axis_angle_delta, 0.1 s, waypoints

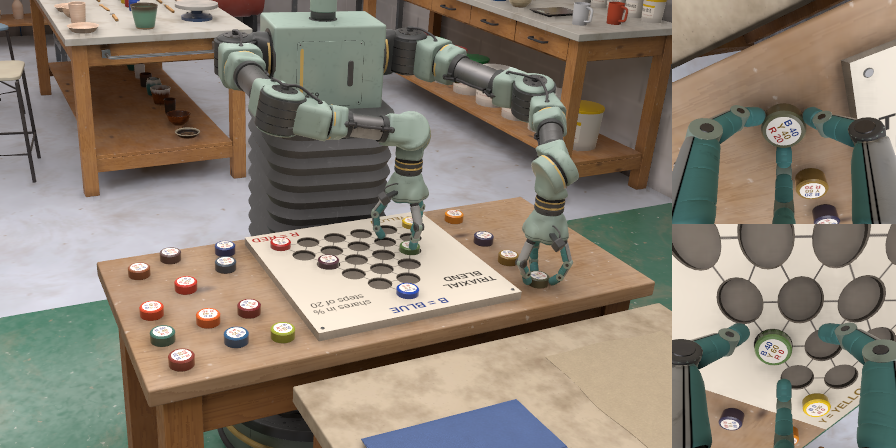R 439 88 56, 0 0 -100, -99 -13 0, 77, tips 0 -47 146, 40 23 146, -40 23 146. L 616 331 22, 0 0 -100, 29 -96 0, 43, tips 0 30 147, 26 -15 147, -25 -15 146. Base. Camera 2012 -536 853, -87 26 -42, 27 96 4

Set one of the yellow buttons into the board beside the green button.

right position: -1.5 -8.6 1.5; rotation: 0.75 -0.66 0.09 0.3; gripper: 7.9; thumb: 0.0 -0.1 0.0; index: 0.1 0.0 0.0; middle: -0.1 0.1 0.0
left position: -0.9 -1.5 2.7; rotation: -0.01 0.01 1.00 4.6; gripper: 2.5; thumb: 0.0 -1.5 -0.5; index: -1.9 1.1 -0.8; middle: 1.8 1.0 -0.8
base: 0.0 0.0 0.0
